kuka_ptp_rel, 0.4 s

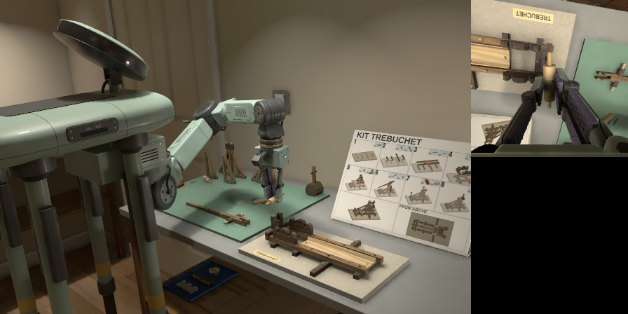R joints -20 111 66 122 59 98 64, 466 -262 969, 0 1 -100, -13 99 1, 17. Torso joints 589. Base. Camera -460 -1110 1454, 65 71 -28, 71 -69 -8

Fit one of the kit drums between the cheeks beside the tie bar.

PTP_REL {A1 6.27, A2 -2.93, A3 7.62, A4 -0.10, A5 6.51, A6 -4.00, A7 2.82}
GRIP(8.4)
